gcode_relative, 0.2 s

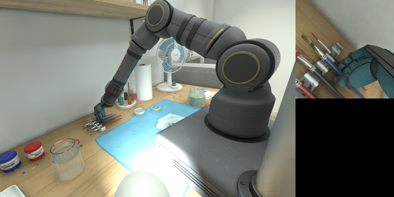R 577 211 775, 7 7 -100, 96 25 9, 13, tips 13 26 105, 20 52 105, 5 52 105. Base. Camera -58 366 1128, 75 -54 -39, -60 -80 -6

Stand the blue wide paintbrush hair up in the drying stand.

G91 G1 X0.0 Y0.0 Z0.0 A0.0 B0.0 C0.0 S9.2
M100 (thumb) 0.0 4.3 -0.2
M100 (index) 0.0 -2.1 0.0
M100 (middle) 0.0 -2.1 0.3
